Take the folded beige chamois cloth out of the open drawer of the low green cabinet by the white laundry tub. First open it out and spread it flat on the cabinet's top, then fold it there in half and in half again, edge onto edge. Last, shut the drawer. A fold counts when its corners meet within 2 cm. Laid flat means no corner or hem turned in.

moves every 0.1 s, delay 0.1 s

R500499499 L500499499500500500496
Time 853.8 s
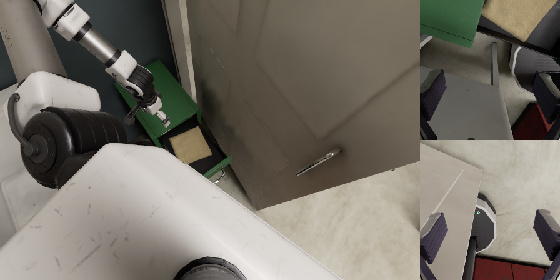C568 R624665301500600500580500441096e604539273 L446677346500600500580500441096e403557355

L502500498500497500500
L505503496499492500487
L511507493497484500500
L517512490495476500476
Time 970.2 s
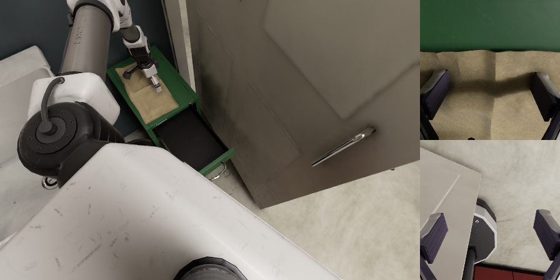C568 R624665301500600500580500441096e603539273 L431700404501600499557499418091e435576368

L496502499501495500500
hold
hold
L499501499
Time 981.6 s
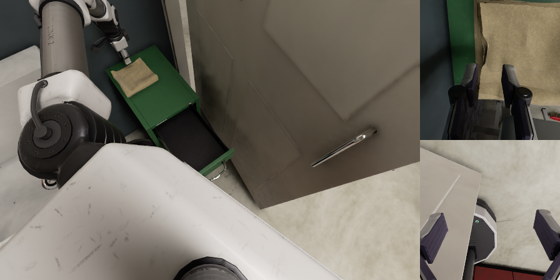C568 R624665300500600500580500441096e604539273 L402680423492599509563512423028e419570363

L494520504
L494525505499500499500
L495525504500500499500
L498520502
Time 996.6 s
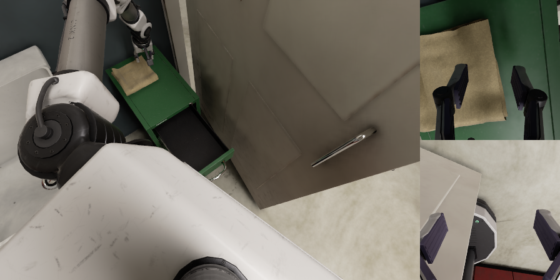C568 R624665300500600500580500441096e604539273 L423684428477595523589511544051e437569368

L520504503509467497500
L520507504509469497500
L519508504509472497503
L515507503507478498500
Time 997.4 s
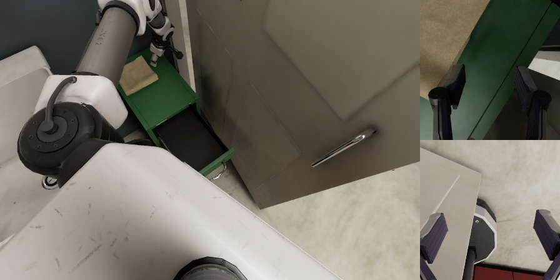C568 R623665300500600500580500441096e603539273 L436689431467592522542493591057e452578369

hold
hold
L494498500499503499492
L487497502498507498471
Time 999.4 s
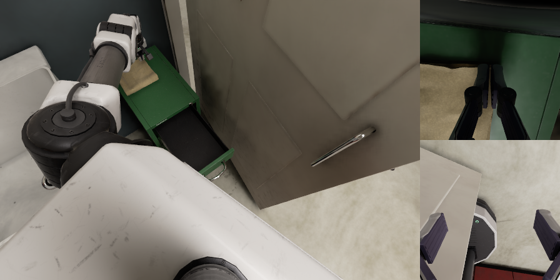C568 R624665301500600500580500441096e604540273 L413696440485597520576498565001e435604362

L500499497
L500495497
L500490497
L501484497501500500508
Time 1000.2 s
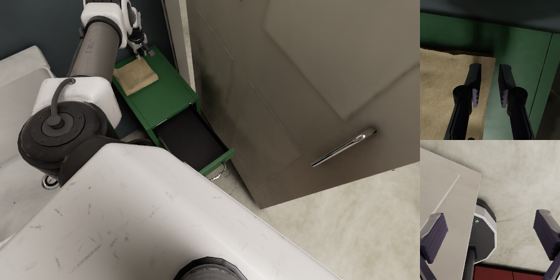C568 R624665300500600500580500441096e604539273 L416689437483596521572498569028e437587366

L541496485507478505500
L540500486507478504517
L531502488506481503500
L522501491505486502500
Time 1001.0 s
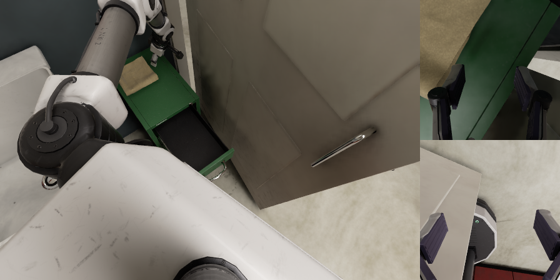C568 R623665300500600500580500441096e603539273 L436689431467592522541493591058e452578369

hold
L504496491498501499496
L510493483496503498488
L519489471492505496500
L526487461489506495493
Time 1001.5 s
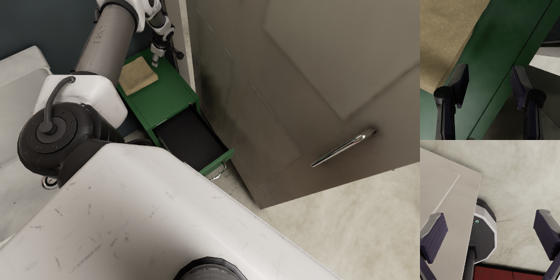C568 R624665300500600500580500441096e603539273 L438688428469593520543495590046e452575369

L530487452486507493500
L530490447486508492495
L528493443487508491500
L526496443488508491494
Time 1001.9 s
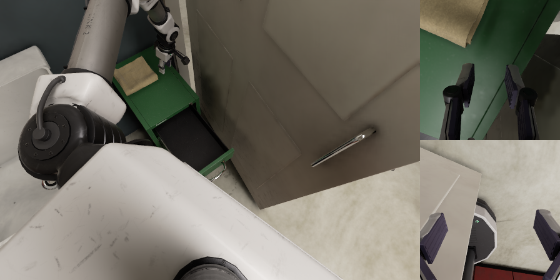C568 R623665300500600500580500441096e603539273 L449684412478597508552505586034e451563369

L526497443488508491500
L527497442488508491495
L527497441489508491500
L526497442490508491495
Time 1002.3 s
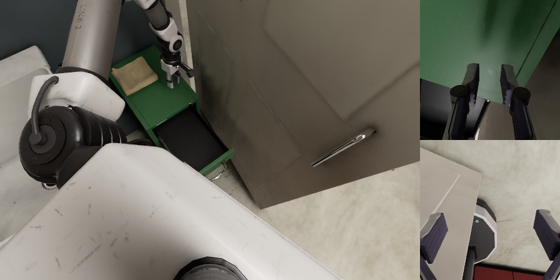C568 R624665300500600500580500441096e603539273 L459683390490599494562511578023e451555368

L525498442491508492500
L525498442492507492497
L524500442494505493500
L524501441496505493497
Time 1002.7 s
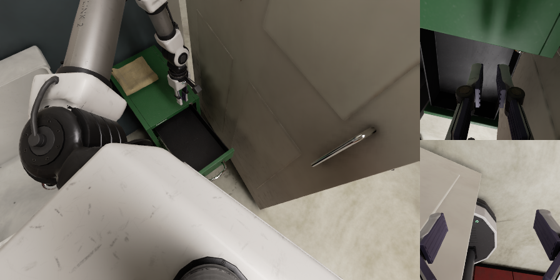C568 R623665300500600500580500441096e603539273 L470683368499599484571512569015e456553367

L523502441497504494500
L523502441498504494497
L521502440499503494500
L519501440501503495500
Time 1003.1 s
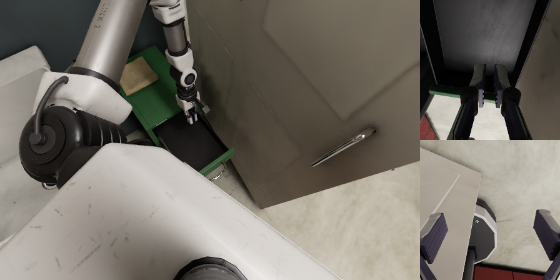C568 R623665301500600500580500441096e603539273 L481685346506598479576509564008e471554366

L519502441501504495500
L522504443502504495500
L525507445501503496500
L527510447501502497503
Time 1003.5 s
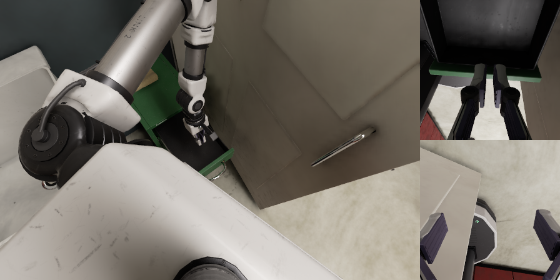C568 R623665301500600500580500441096e603539273 L490686324510598481580503560008e494559358

L529515450501501498503
L529519455500500499496
L524524464
L517528475
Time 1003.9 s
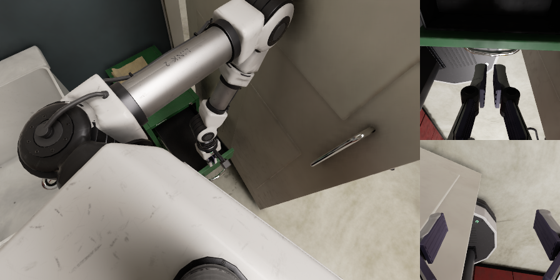C568 R623665301500600500580500441096e603539273 L501692305511598483581501559003e523569335

L508531487
L503531496500500499500
L499525500501500499500
L499517500
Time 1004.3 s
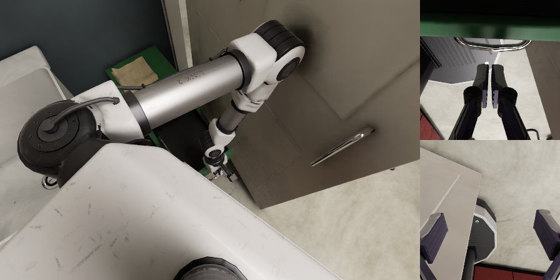C568 R623665301500600500580500441096e603539273 L505704298512598482581501559003e527581328

L499508499
L500502500501500500500
L499500500
hold
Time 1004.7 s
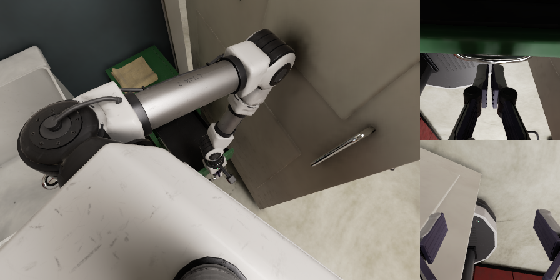C568 R623665301500600500580500441096e603539273 L505708298512598483581500559003e526585329

hold
L498499502
L495499505
L492499510
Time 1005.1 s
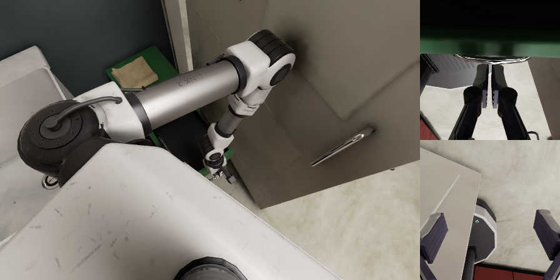C568 R623665301500600500580500441096e603539273 L505708298512598483581500559003e526585329

L488500515
L485500519
L483500522502500501500
L479500528504500502500
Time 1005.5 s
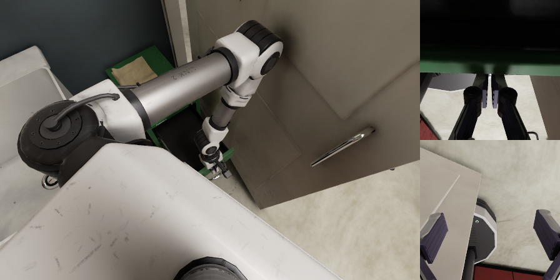C568 R623665301500600500580500441096e603539273 L501708304512598483581500559002e519585337

L475500533505500504500
L472499537506500505500
L471499539508500506500
L471499539508500506500
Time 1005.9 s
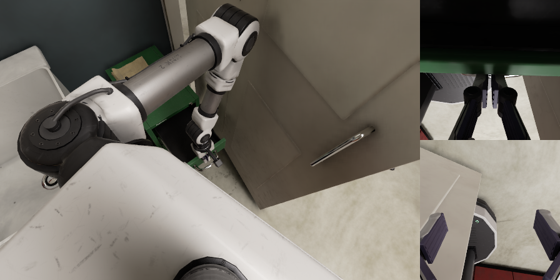C568 R623665301500600500580500441096e603539273 L492708316508599489581500559003e508584349

L471499540508500506500
L471499539508500506500
L471500540509500506500
L470499540509500506500
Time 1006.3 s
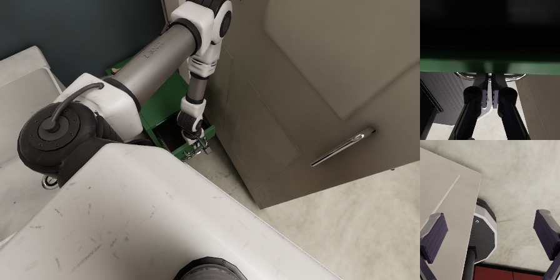C568 R623665301500600500580500441096e603539273 L480708332501600499581500559003e494581358

L471499540508500506500
L473499537507500506500
L476499534506500505500
L480499528505500503500
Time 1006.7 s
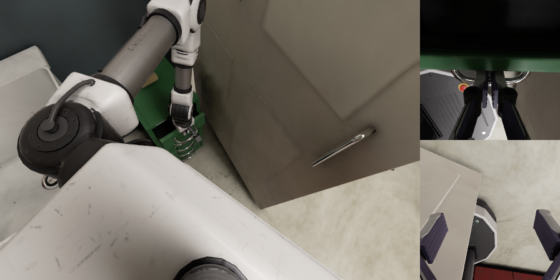C568 R623665301500600500580500441096e603539273 L469708348493599510581500559003e480579364

L484499522503500502500
L489499515
L493499509
L497499504
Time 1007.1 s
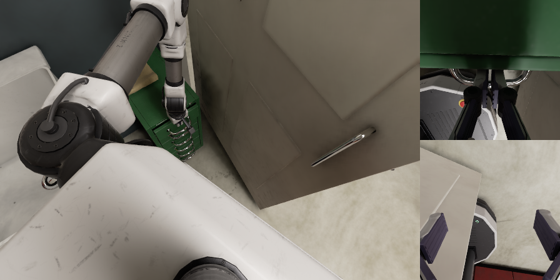C568 R623665301500600500580500441096e603539273 L462708357490599513581500559003e471578367

hold
hold
hold
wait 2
L500500499
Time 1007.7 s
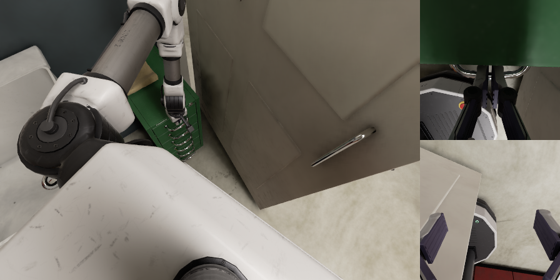C568 R623665301500600500580500441096e603539273 L461708358490599514581500559003e470578367

hold
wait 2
L499499501
L497499503
L496499504
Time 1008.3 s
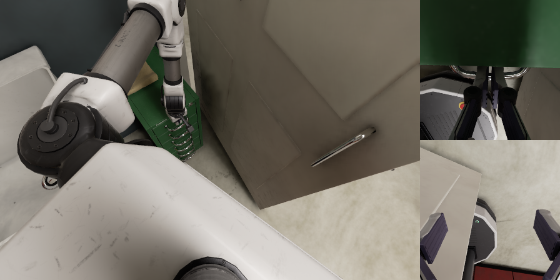C568 R623665301500600500580500441096e603539273 L461709359490599514581500559003e470578367

L496499504
L497499504
L497499504
L496499504
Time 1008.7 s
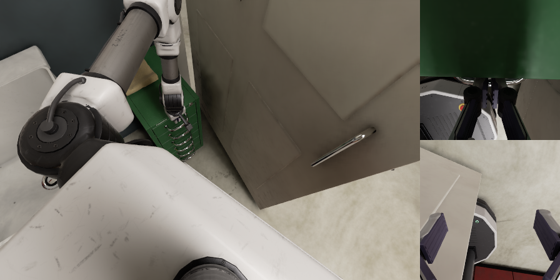C568 R623665301500600500580500441096e603539273 L460709361490599514581500559003e468578367

L496499504
L495499506
L500499499501500500500
R499499500
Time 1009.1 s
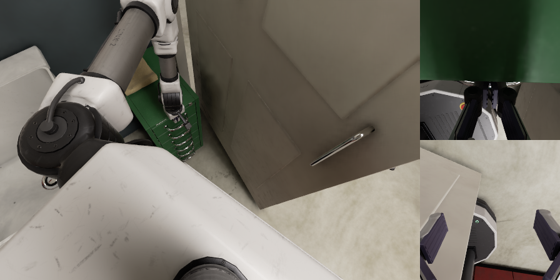C568 R623665301500600500580500441096e603539274 L458709362490599512581501559002e465578368

hold
hold
hold
R500499498 L500500500
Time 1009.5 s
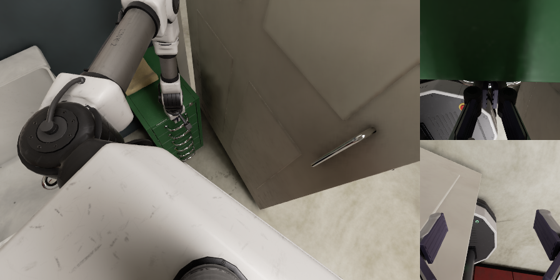C568 R623665301500600500581500441096e603539273 L459709361490599513581500559003e466578367

L500499500501500501505
L502498497
L504495494501499501512
L509490489
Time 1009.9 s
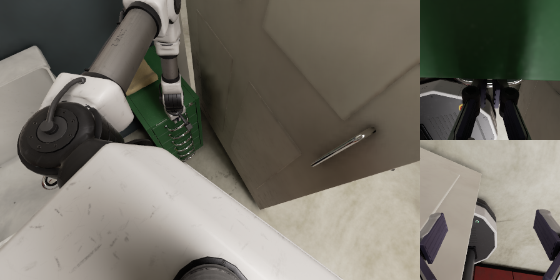C568 R623665300500600500580500441096e603539273 L460708361490598514581500559009e467578367

L513485485502500501523
L516478482503500502500
L517472481504500503537
L518467480504500503500
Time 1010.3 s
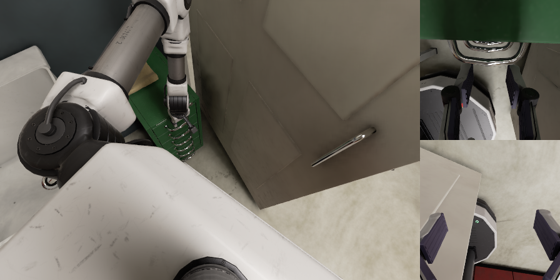C568 R623665300500600500580500441096e603539273 L465701355488598517580500559042e474574366

L518465481504500504537
L517464482505500504500
L515468483505500503520
L512476487503500502500
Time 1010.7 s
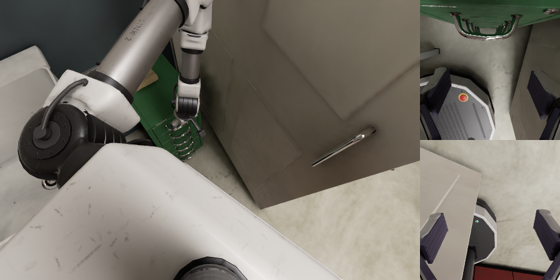C568 R623665301500600500580500441096e603539273 L472688348483596523581500559090e488563361

L508485492502500502500
L503493496
hold
L500499499
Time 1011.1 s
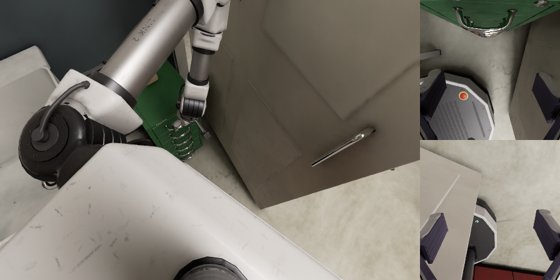C568 R623665301500600500580500441096e603539273 L475682345481595526581500559096e498558356

hold
hold
hold
hold
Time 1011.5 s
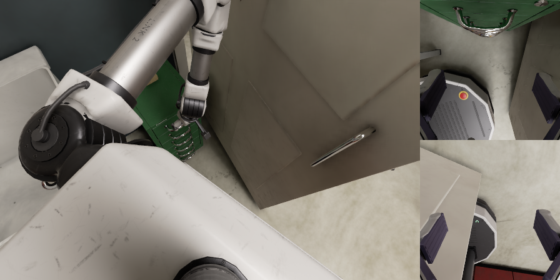C568 R623665301500600500580500441096e603539273 L475682345481595526581500559096e498558356

hold
hold
hold
hold
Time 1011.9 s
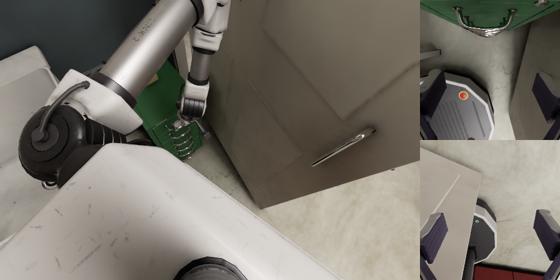C568 R623665301500600500580500441096e603539273 L475682345481595526581500559096e498558356

hold
hold
hold
hold
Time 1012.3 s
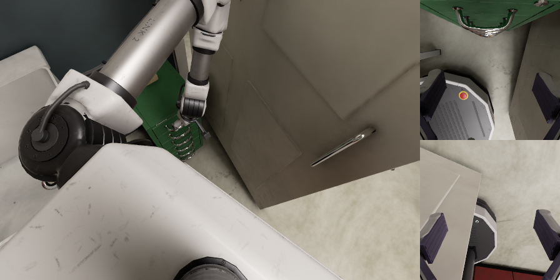C568 R623665301500600500580500441096e603539273 L475682345481595526581500559096e498558356

done
